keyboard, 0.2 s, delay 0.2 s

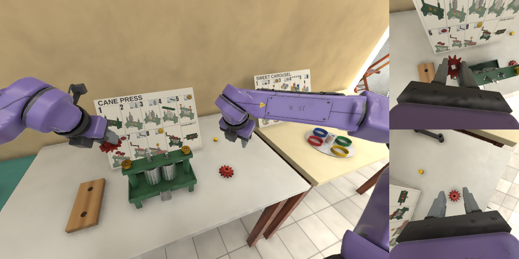R 155 355 406, 28 89 35, 78 0 -63, 41. L -260 298 346, 2 83 55, 100 1 -4, 30. Base. Camera 539, 0 60 80, 100 0 0

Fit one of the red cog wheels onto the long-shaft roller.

L> d34 r8 s7 e1 x10
